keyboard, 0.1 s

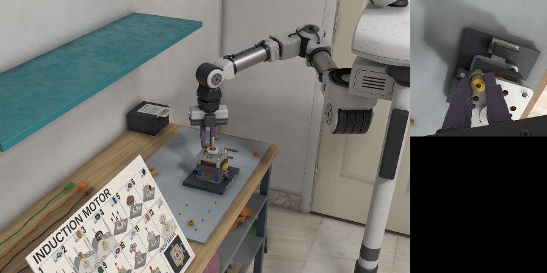R 25 797 1503, 0 100 0, 99 1 14, 16. Base. Camera 1733, 1 46 89, 100 -2 0

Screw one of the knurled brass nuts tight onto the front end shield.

> e6 x9
